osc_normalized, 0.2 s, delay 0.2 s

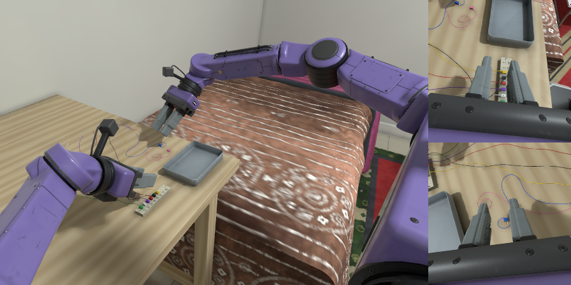R 694 -113 60, 8 75 -65, 99 -12 0, 30. L 562 61 65, 9 -81 -59, -99 -11 0, 26. Camera 150 371 486, 50 -67 -54, -78 -62 5

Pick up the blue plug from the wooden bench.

[0.002, 0.002, -0.012, -0.004, -0.005, 0.003, 0.36, 0.061, 0.069, 0.074, -0.229, -0.006, -0.052, 0.45]
